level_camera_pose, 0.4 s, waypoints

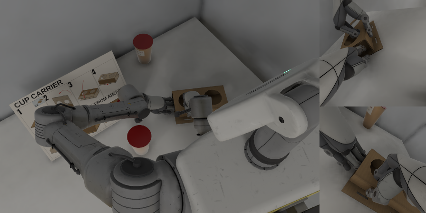R 112 1126 589, 2 100 -6, -13 7 99, 0, tips 16 32 133, 24 46 133, 5 46 130, -11 47 129. L -23 1166 584, -4 100 0, -94 -4 -34, 39, tips 30 -104 101, 29 -155 104, 5 -164 112, -19 -157 105. Base. Camera 1162, -1 88 48, 100 1 0
R528781397502600494487507599000t500500500i500500500m500500500r500500500 L494792396496600500406496466039t500500500i500500500m500500500r500500500 B500500500

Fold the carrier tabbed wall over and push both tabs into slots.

R528785397502600493488507599000t492515496i500501500m500499500r500501500 L493793396492600498406491466024m500514513
